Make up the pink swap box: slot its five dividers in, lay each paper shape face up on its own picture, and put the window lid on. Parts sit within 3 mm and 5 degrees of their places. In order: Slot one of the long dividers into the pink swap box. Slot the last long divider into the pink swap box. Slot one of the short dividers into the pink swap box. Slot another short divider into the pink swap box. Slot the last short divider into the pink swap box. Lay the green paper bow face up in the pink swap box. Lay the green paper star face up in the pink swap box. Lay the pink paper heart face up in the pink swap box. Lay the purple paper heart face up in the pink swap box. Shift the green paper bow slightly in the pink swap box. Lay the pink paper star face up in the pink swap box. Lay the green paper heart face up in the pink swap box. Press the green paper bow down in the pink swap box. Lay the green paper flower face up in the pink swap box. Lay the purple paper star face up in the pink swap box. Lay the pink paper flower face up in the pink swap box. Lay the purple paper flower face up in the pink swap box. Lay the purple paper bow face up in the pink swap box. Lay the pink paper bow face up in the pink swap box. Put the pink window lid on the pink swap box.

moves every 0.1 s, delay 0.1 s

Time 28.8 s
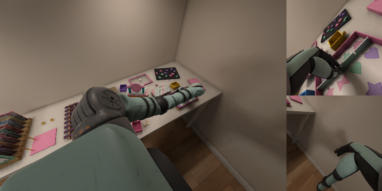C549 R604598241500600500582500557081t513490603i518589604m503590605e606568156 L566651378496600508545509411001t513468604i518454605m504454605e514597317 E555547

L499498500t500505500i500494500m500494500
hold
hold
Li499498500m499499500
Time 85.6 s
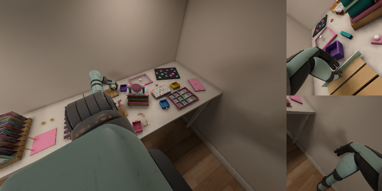C549 R605598241500600500582500557081t513490603i518589604m503590605e606568156 L427649400500600500412500452013t513473604i518448605m504448606e435599326 E555547

hold
hold
Lt500499501i500503500m500503500
Lt500496501i500505500m500506500
Lt500496500i500505500
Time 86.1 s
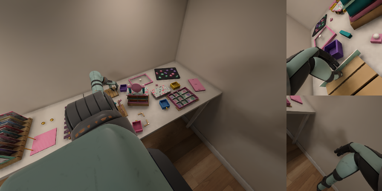C549 R605598241500600500582500557081t513490603i518589604m503590605e606568156 L427649400500600500412500452012t513473604i518449605m504448606e435599326 E555547

Lt500494500i500506500m500506500
Lt500494500i500506500m500506500
Lt500495500
L500497499t500497499i500503499m500502499
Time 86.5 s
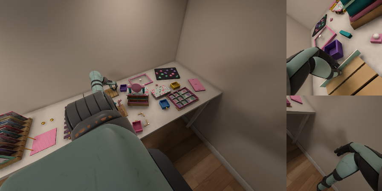C549 R605598241500600500582500557081t513490603i518589604m503590605e606568156 L427649400500600500412500452001t513468605i518455606m504455606e435599326 E555547

L500493499t500492497i499505498m500503498
L499488499t501487494i499508496m500504496
L499481498t501485494i499508496m500505497
L500477498i499509496
